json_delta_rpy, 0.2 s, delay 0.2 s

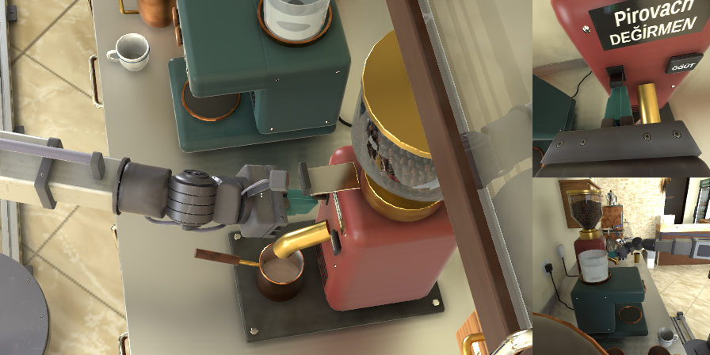R 737 -187 221, 93 0 -38, 0 -100 0, 0. Camera 528 -727 1430, 12 44 -89, 98 -17 4

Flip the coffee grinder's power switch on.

{"arm": {"position": {"x": -2.1, "y": 0.0, "z": -0.1}}}
